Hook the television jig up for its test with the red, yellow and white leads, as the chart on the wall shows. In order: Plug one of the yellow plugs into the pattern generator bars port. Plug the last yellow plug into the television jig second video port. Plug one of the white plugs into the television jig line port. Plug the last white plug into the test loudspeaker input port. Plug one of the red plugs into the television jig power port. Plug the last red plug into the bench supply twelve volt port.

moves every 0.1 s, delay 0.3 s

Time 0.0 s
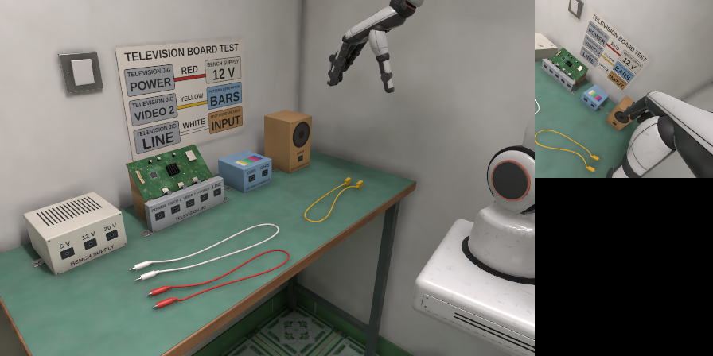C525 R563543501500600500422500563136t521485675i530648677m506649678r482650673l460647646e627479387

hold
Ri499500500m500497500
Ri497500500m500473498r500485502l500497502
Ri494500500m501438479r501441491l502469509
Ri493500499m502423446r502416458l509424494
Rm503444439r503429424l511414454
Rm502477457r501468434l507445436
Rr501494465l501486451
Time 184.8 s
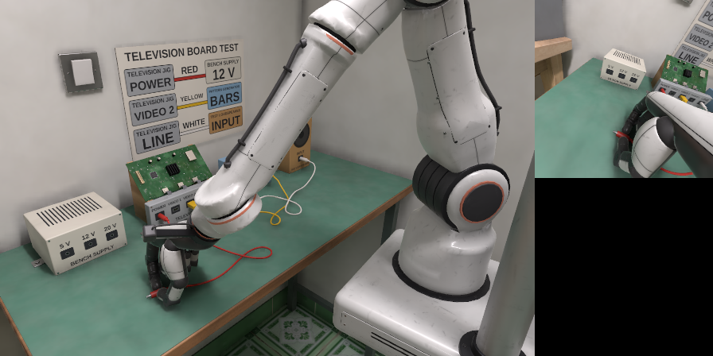C525 R450625389478596485443499582000t525552653i526581655m509564590r486561580l469559573e550485385

Ri501497499
Rt500505499i501496499
Ri501496498
Rt500506498i500495498r499501499
Rm500500499
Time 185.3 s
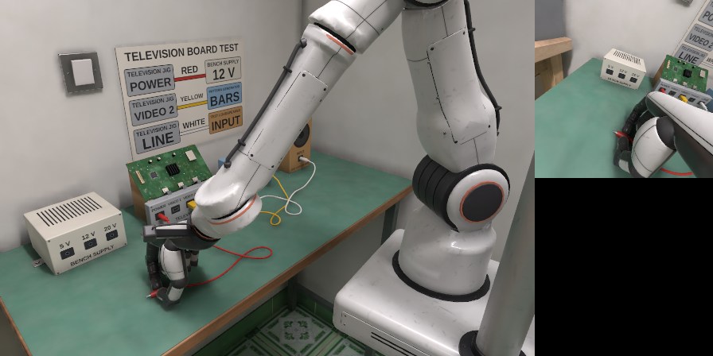C525 R450625389478596485443499582000t525553653i526581655m509564590r486561580l469559573e550485385

hold
hold
R501498501t500505499i501496499
R501495501t500504499
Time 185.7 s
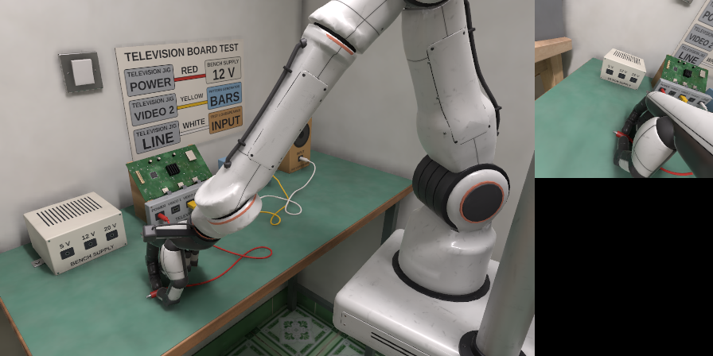C525 R450625389478596485443499582000t525553653i526580655m509564590r486561580l469559573e550485385

R501492500t500503499i500497499
R501489500t500501500i500499499m500500502r500499500
R501485500m500499504r500499502l501499502
R501483500m500499505r500498504l501498503
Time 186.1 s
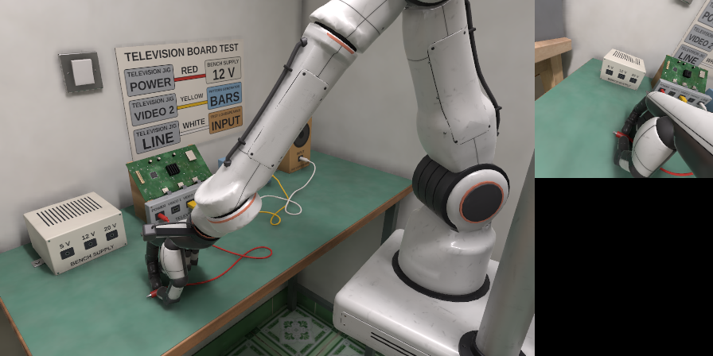C525 R449625389478596485443499582000t524554654i526580656m509564589r485561580l469559573e551484385

R501488500m500499504r500499504l501498504
Rm500500503r500499503
hold
hold
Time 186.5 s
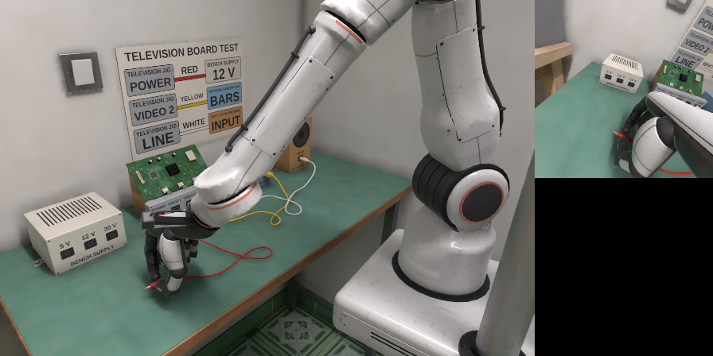C525 R450620389478596486443499582000t524553654i526581656m509563592r485560581l469559574e556483386

hold
R498492503500505500500
R494486504500509500500
R491487505500513500500
R489493506500515500500t501502499m500500501l501500501
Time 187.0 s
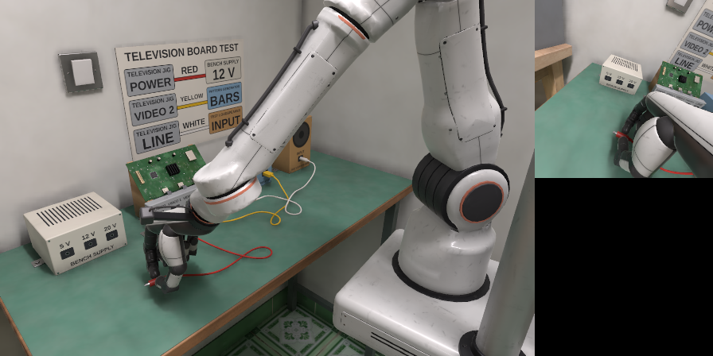C525 R450618389478596486443499582000t524553654i526581656m509562595r486559585l470557577e556482386

R487496506500517500500t501503499i500497499l501500500
R487497507500517500500m500500499r500500499
R487498507500517500500m500500498r500501498l500501498
R487498507500517500500t501504498i501496498m500501497r500501497l500501498
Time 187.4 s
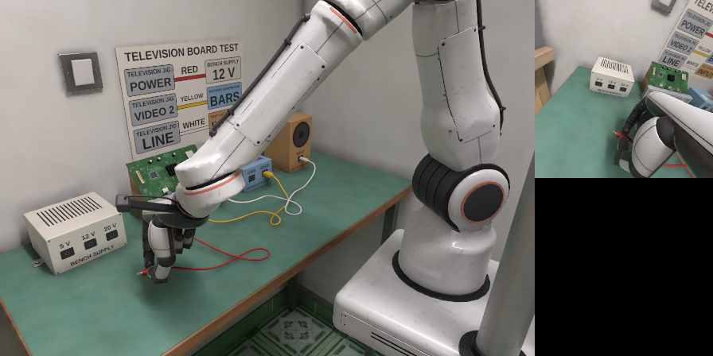C525 R446613391476596490459499591000t524553654i526581656m509562595r486559585l470557577e554483385

R487498506500518500500m500501497r500501497l500501498
R487499506501517499500m500501497r500501497l500501498
R487499507501517499500
R487499507500517500500
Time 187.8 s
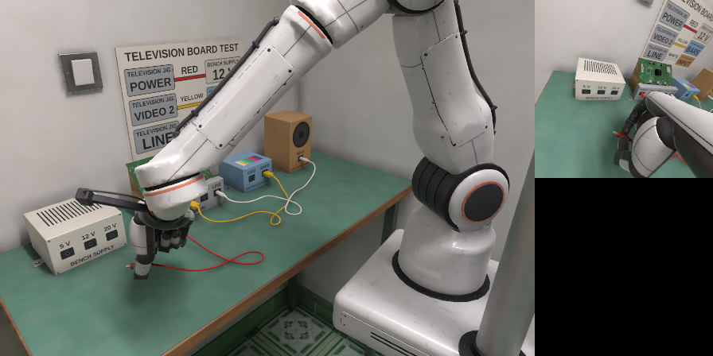C525 R440612394474596496484500599000t525553654i526581656m509563594r486559584l469558576e545487382

R486499507500517501500
R486500507500517500500
R487501506500517500500
R486501506500517500500
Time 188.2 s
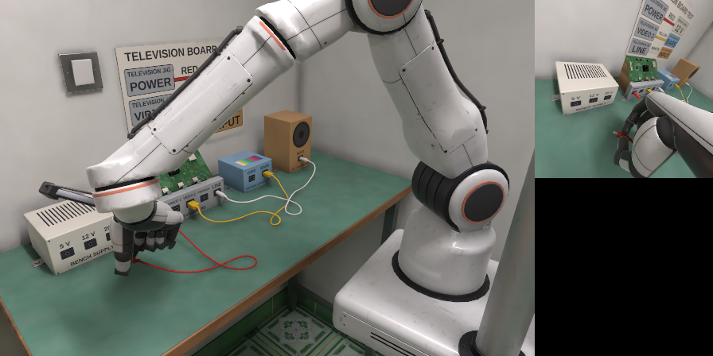C525 R434612397474597503511500599000t525554654i526580656m509564591r486560581l469559574e535493380

R486501507500517500500
R486502507500517500500
R486503507500517501500
R487504507500517501500
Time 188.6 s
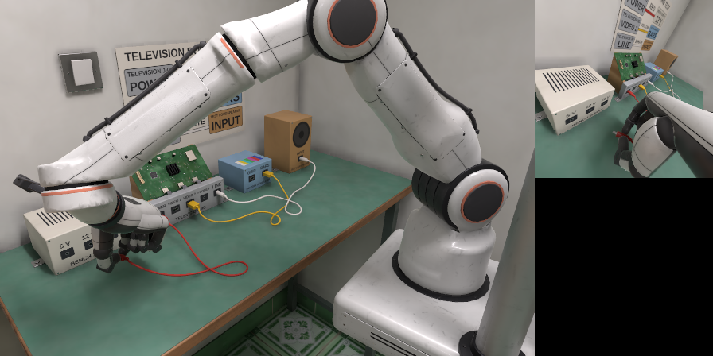C525 R427613400476597510537500593000t525554654i526580656m509564591r486560581l469559574e524502379

R487505507500516500500
R486505507500514500500
R487504509500510501500
R489503510500507501500
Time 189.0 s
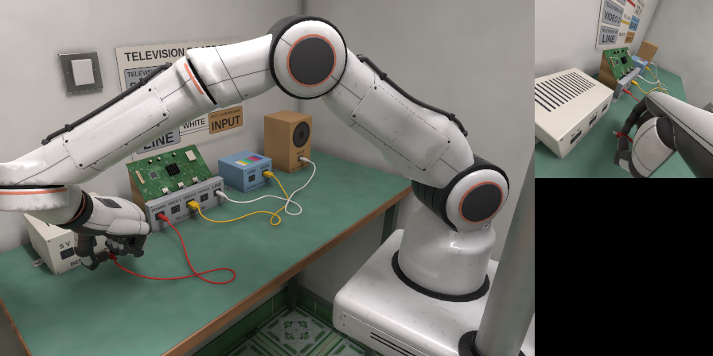C525 R422614402479597515557500582000t525554654i526580656m509564591r486560581l469559574e513514379

R494502506
R498500502500501501500
Ri500497499
Rt501502499i500499500m500500501r500500501l501500501
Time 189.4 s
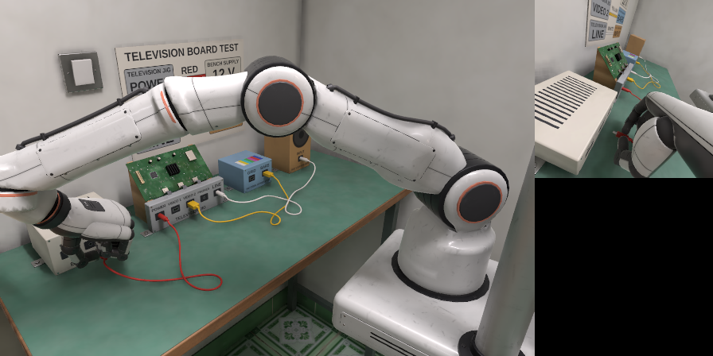C525 R415616406483597519573500568000t525554654i526580656m509564591r486560581l469559574e504527381

Rm500499503r500499502l501499502
Rm500499504r500499503l501499503
Ri500498499m500499504r500499503
hold
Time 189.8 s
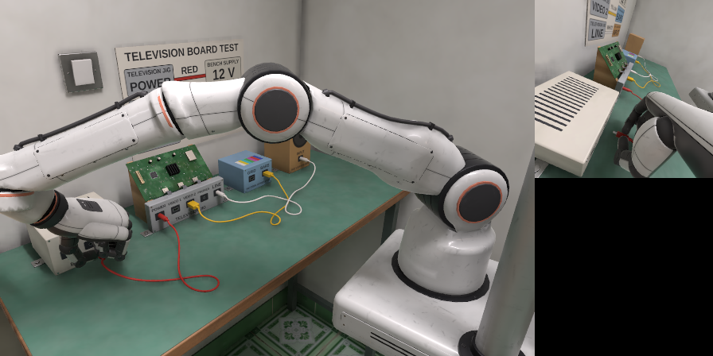C525 R414616407482597519574500568000t525554654i526580656m509564591r486560581l469559574e504529381

hold
hold
hold
hold
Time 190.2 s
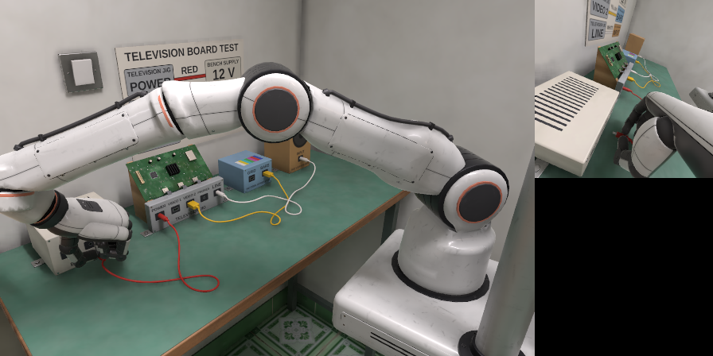C525 R414616407482597519573500568000t525554654i526581657m509562595r486559585l469558577e504528381

Rm500500501r500500501l501499501
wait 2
R499497503500501500500t500504498i501496498r500500499
R496496507t500505498i501495498m500501497r499501497l500501498
R495497509500501500500m500500496r499501496l500501497
R495499508m500500496l500501497
R495499506m500501496r500501497l500501497
R496499506r500501497
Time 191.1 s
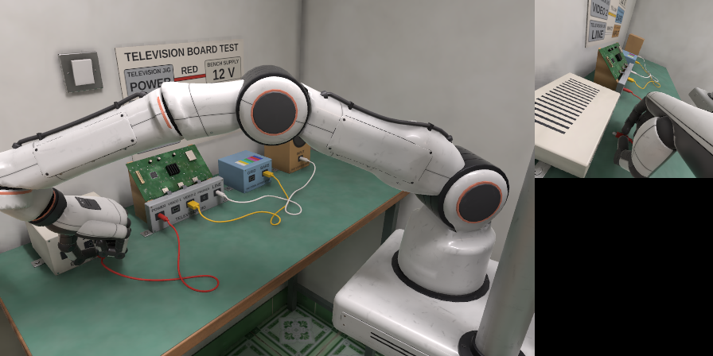C525 R413616408483597519574500567000t525554654i526581657m509562596r486559585l470557577e503530382

R496499505
R497498504
R499499503i501494497m500500499r500501499l501501499
Rt502506497i501493496
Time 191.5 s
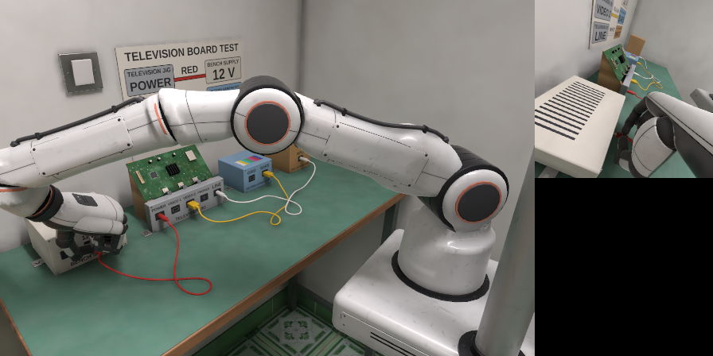C525 R411616411483597519574500567000t525554654i526580657m509563590r486560581l469559573e501534383

Rt502508497i501492496
Rt503509496i502491495
Rt503510495i502490494
Rt503511495i502489494
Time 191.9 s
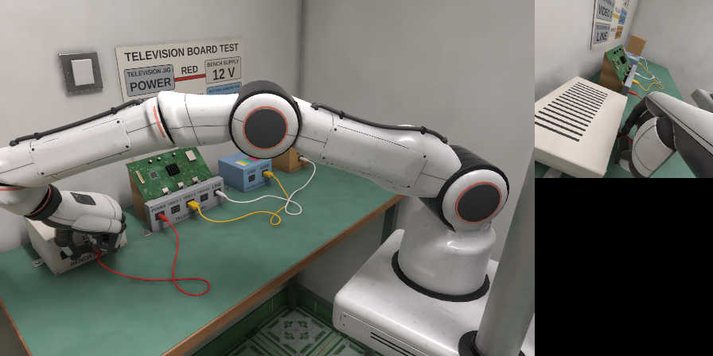C525 R410616412483597519575500567000t524554654i526580657m509564589r486561579l469559572e500535384

Rt503513494i502487493
R500498502t503516492i503485491
R499498503i503484491
R498498505501499501500t504517492
R497497506
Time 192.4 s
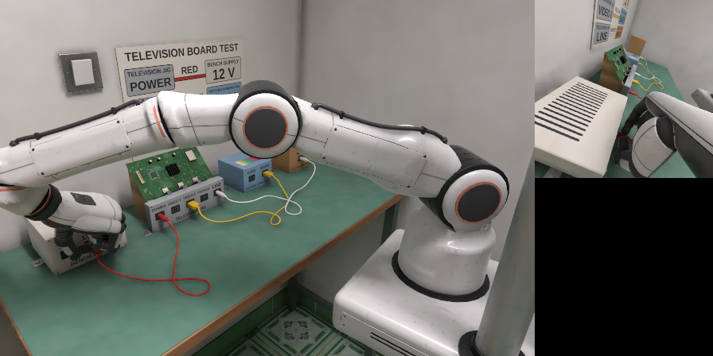C525 R410616412483597519574500567000t524554654i526580657m509564589r486561579l469560572e501535384

R496497506501499501500
R496498507
R497498507
R497498506
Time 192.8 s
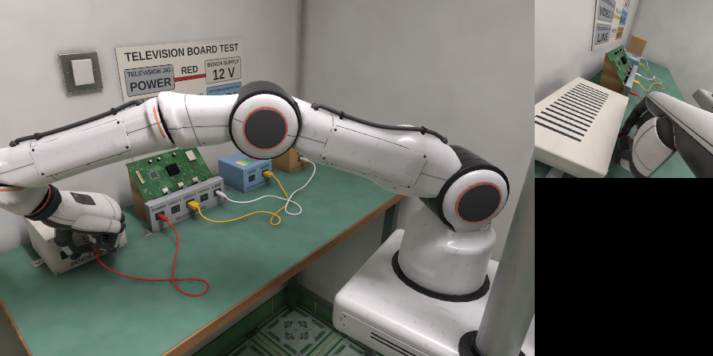C525 R409615412482596520574500567000t523555654i526581657m509564589r486561579l469560572e500536384

hold
hold
hold
R500499503
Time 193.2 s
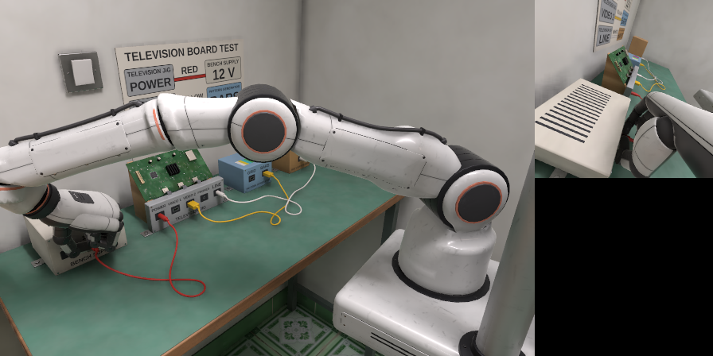C525 R408615413482596520574500567000t522555654i526581657m509564589r486561579l469560572e500537384

R502499502
R503499501500499500500
R503499500
hold
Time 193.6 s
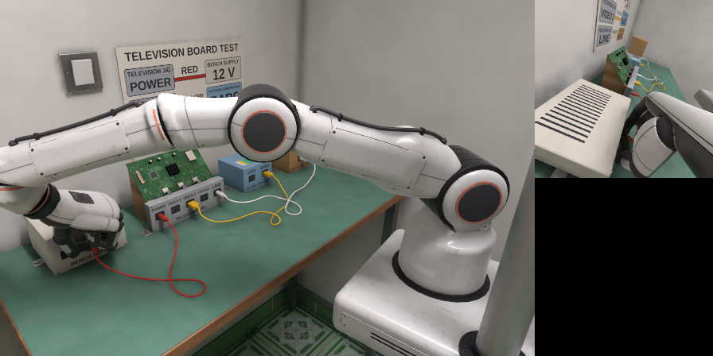C525 R408615413481596520574500567000t522555654i526581657m509564589r486561579l469560572e500537384

hold
Rt503508496i502491496
Rt499500500i500499500
Rt500499500i500501500
Rt500498500i500502500
Rt500498500i499503500
R502499500t500497500i499504500
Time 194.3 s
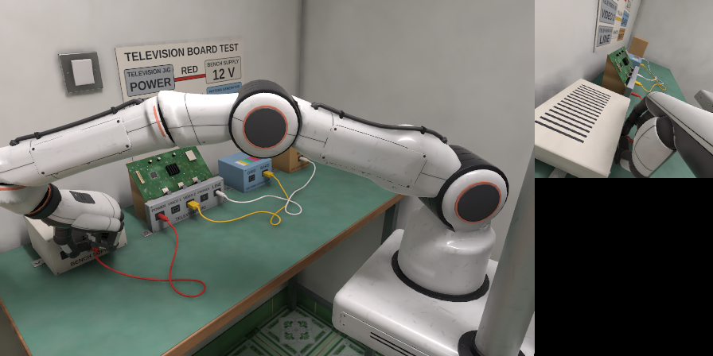C525 R408615413481596520573500568000t523554655i526580657m509564589r486561579l469560572e501535384

Rt500491501i499506500m500499506r500498505l501498504
Rt501493500m500498510l500498504
Rm500497511r500497510l501497508
Rm499500509l500499505
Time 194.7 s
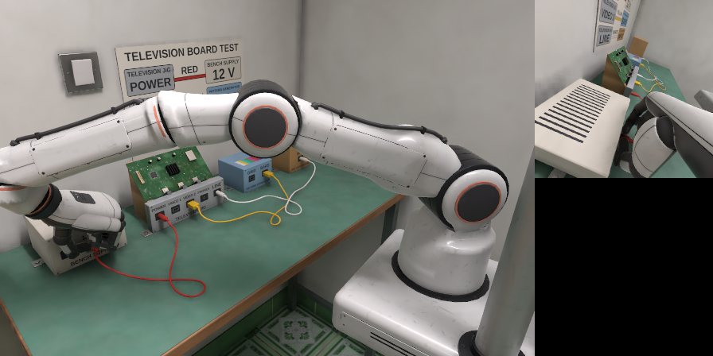C525 R409615413482596520573500568001t523551655i525584657m509564589r486561579l469560572e501535384

Ri500500499m499500503r500500505
Rm500500503r500500503l500500502
Rm500501503r500500503l501500502
Rm500501503l501500502
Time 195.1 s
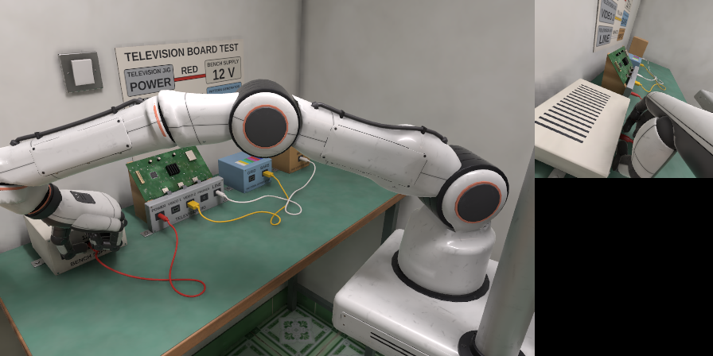C525 R409615413481596520573500568009t524545655i525588657m509561602r486557590l469556580e501535384

Rr500499502l501500502
hold
Rm500500501r500500501l500499502
R501497500
R501493499
R502489496
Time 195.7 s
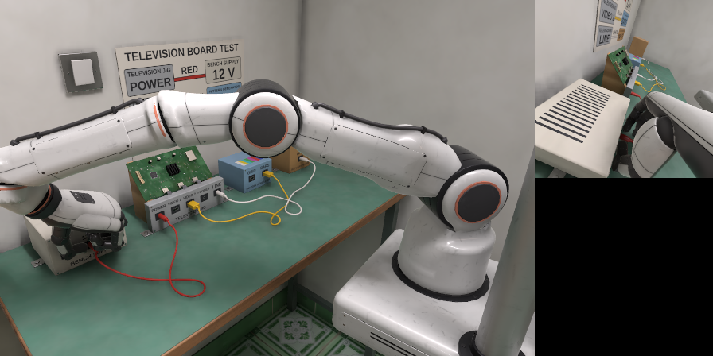C525 R409615413481596520573500568009t524545655i525588656m509562605r486557594l470556583e501535384

R505486493
R508485489
R512485485
R512489486
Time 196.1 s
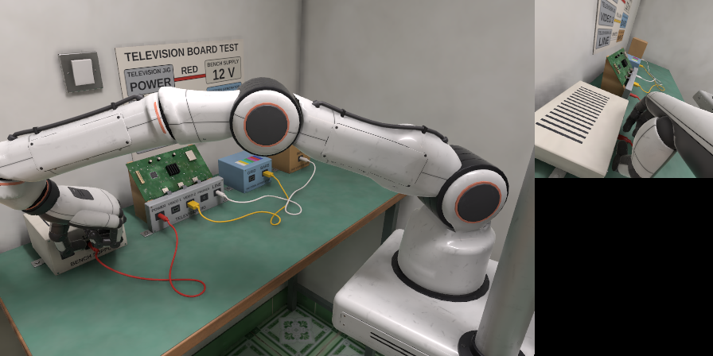C525 R408613412481596520573500568009t524545655i525588656m509561605r486557594l469555584e501534383

R507494493
hold
hold
hold
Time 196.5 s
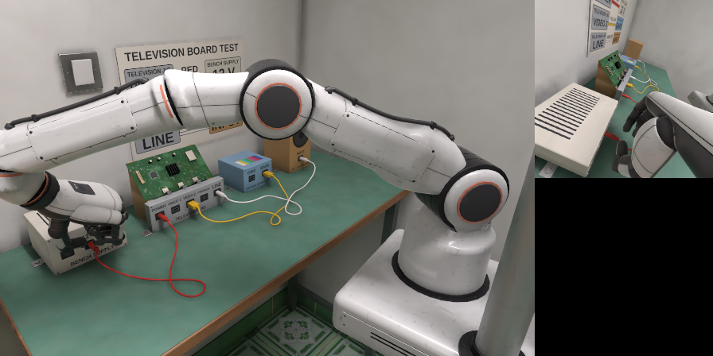C525 R412607407481596520573500568009t524545655i525588656m509561605r486557594l469555584e504527381

hold
R508490494t500494500i499506500
R515480487t500491501i499509500
R520471480t500492500
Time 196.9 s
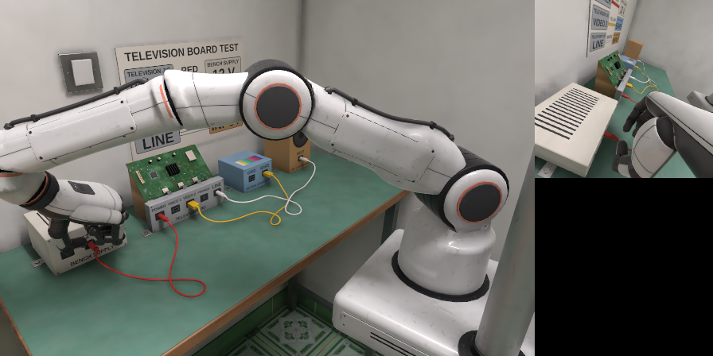C525 R413607407481596520573500568009t524545655i525588656m509561605r486557594l469555584e504527381

R523468478
R524467478
R524469479
R520474483
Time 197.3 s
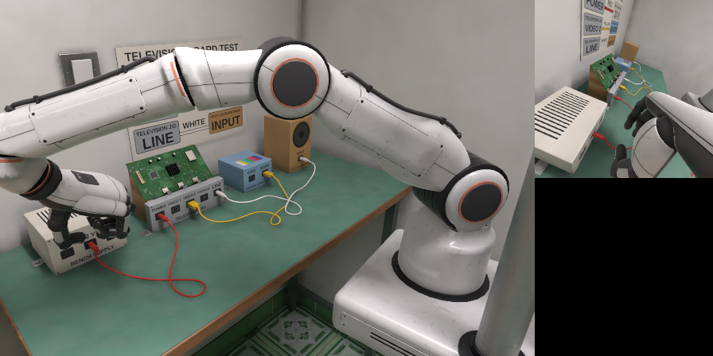C525 R419598400481596520573501568021t524537655i524597656m509562605r486557594l469555584e509519379

R515481487
R509489493
hold
hold
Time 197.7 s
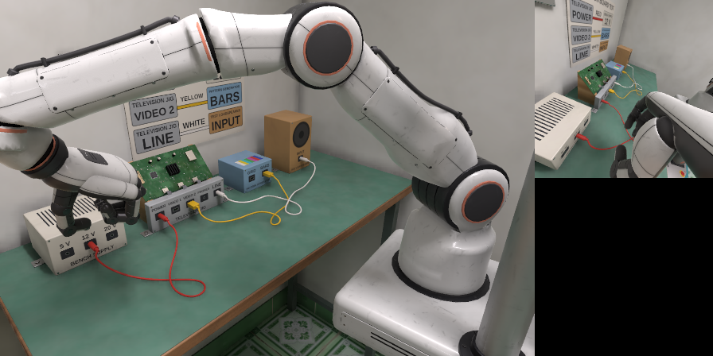C525 R427587393480596520573501568022t524536655i524597656m509562606r486557594l469555584e518509376

R501500500
hold
hold
hold
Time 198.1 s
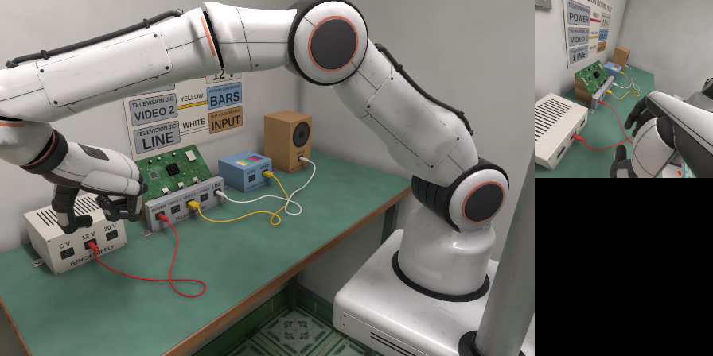C525 R429585391481596520573500568022t524536655i524597656m509562606r486557594l469555584e519507376

hold
hold
hold
hold
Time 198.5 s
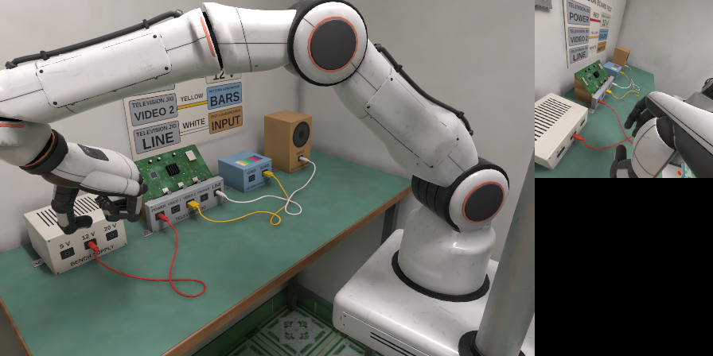C525 R429585391481596520573500568022t524536655i524597656m509562606r486557594l469555584e519508376

hold
hold
hold
hold
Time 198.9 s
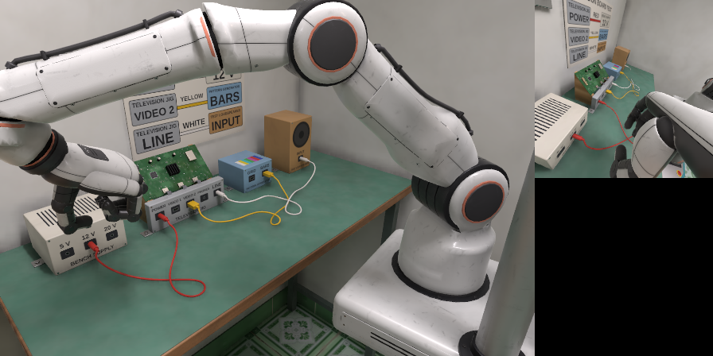C525 R429585391481596520573500568022t524536655i524597656m509562606r486557594l469555584e519508376

done
